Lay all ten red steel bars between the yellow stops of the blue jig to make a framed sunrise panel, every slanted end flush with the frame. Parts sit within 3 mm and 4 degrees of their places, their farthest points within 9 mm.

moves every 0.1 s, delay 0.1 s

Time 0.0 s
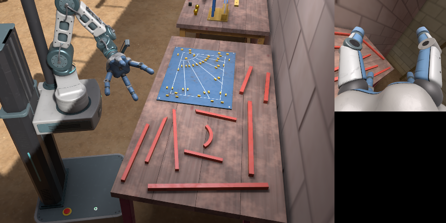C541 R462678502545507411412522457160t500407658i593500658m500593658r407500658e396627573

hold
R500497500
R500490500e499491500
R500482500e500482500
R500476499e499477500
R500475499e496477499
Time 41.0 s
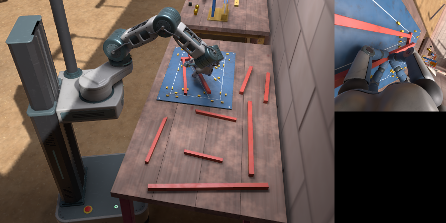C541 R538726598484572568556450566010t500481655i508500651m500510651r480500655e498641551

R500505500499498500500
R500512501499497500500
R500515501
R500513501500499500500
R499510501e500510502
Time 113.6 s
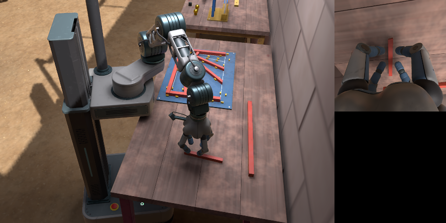C541 R527729465500600500588500547044t500468657i531500657m500532657r469500657e501632524

R500518500
R500517500m500499500
R500512500t500504499i494500498m500493498r506500498
R500508500t500504500i496500500m500496500r504500500
R500505500t500511500i489500500m500489500r510500500
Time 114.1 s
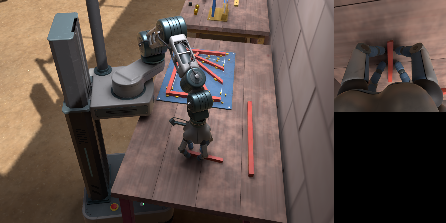C541 R527737465500600500588500547040t500470657i529500657m500529657r471500656e503635522

Rt500510501i491500501m500491501r509500501
R500501500t500502499i497500499m500496499r503500499
Rt500508495i486500493m500486493r514500493
Rt500516491i475500485m500475485r524500486
Rt500519489i471500482m500471482r528500483
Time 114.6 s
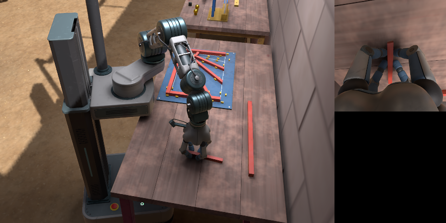C541 R527738465500600500588500547025t500477656i522500656m500522657r478500656e503636521

Rt500517491i474500484
Rm500473484
Rr526500485
R500497500
R500494500
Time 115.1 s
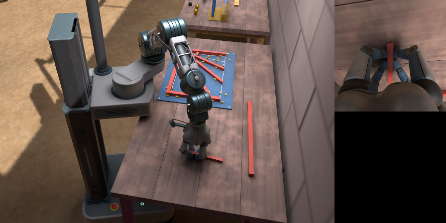C541 R527738465500600500588500547021t500480655i520500655m500520656r480500655e503636522

R500488500
R500481500
R500478500
R500478500
R500483500
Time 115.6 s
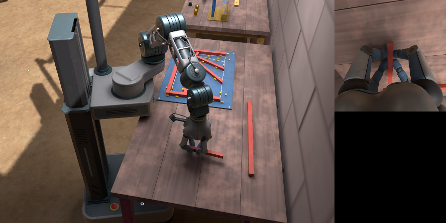C541 R527730465500600500588500547021t500480655i520500655m500520656r480500655e502632524

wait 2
R500500500
hold
R500499501
R501499506500497500500
R503498514499493500500
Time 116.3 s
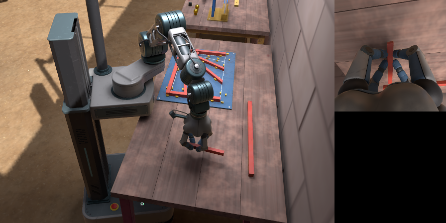C541 R527727465500600500588500547021t500480655i520500655m500520656r480500655e501630525

R505496523499489500500
R507495530500485500500
R509494536501482500500
R510494539500481500500
R510494541500480500500
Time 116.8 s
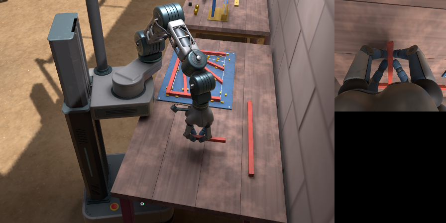C541 R530725480500600500574500567021t500480655i520500655m500520656r480500655e499625537

R510495541500480500500
R510495540501480500500
R510495540501480500500
R511495540500480500500
R511496540500480500500
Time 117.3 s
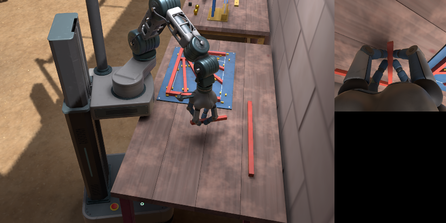C541 R535722501500600500545500589021t500480655i520500655m500520656r480500655e495620550

R510496540501480500500
R510496540501480500500
R510497540500480500500t500515492i474499485m500473483r526499484
R510497540500480500500
R510498540501480500500
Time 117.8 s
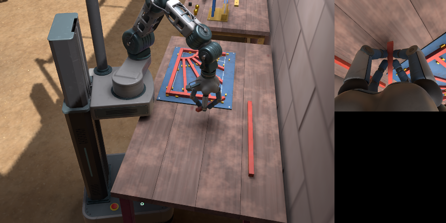C541 R541721522500600499510501599021t500480655i520500655m500520655r480500655e491618560

R510498540501480500500
R510498540500480500500
R510498540500480500500
R510499540501480500500
R510499540501480500500e497503513
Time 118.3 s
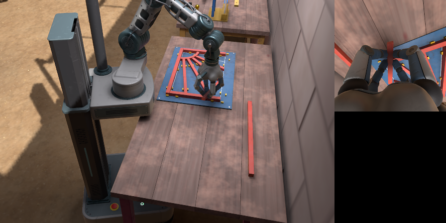C541 R546720543500600500474500597021t500480655i520500655m500520655r480500655e490617568

R510499540500481500500e496503514
R509499540500481500500e499505513
R510500540501480500500e502502513
R510501540501480500500e504504513
R511501540500480499500
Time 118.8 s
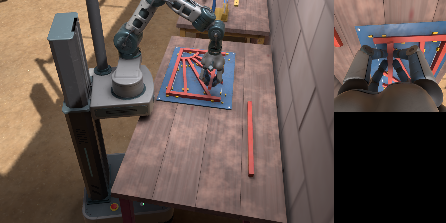C541 R550720562500600500444500583021t500480655i520500655m500520655r480500655e489618574

R510501540500480499500
R510501540500480500500
R510501540501480500500
R510502540501480500500
R510502540501480500500t500515493i475499485r526499484
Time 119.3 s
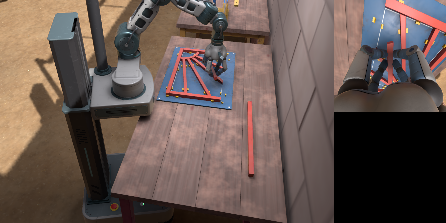C541 R556720583500600500418500558021t500480655i520500655m500520655r480500655e492621582

R511503540500480500500i475499485r526499484
R510503540500480499500i475499485r526499484
R510503540501480499500i475499485r526499484
R510503539501480500500i475499485r526499484
R510504539500481500500i475499485r526499484e511514518
